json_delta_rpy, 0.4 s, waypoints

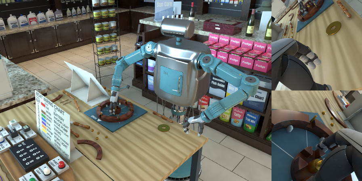R 456 -248 35, 1 1 -100, 89 46 1, 96, tips 15 -11 124, 21 100 126, 4 104 125. L 400 380 117, 1 0 -100, -27 96 -1, 49, tips 16 -15 124, 22 -78 125, 4 -79 125. Base. Camera 1413 948 991, -62 -63 -47, -70 71 -3

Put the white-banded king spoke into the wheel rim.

{"right": {"position": {"x": -0.2, "y": 0.1, "z": 66.7}, "thumb": {"thumb_x": 0.1, "thumb_y": 0.2, "thumb_z": 0.1}, "index": {"index_x": -0.1, "index_y": 3.8, "index_z": -1.5}, "middle": {"middle_x": 0.1, "middle_y": 0.2, "middle_z": 0.0}}, "left": {"position": {"x": 0.0, "y": 0.0, "z": 0.1}, "thumb": {"thumb_x": 0.1, "thumb_y": 0.2, "thumb_z": 0.0}, "index": {"index_x": 0.0, "index_y": 0.1, "index_z": 0.0}, "middle": {"middle_x": 0.0, "middle_y": -0.1, "middle_z": 0.0}}, "base": {"forward": 0.0, "left": -0.2, "turn_left": 0.0}}
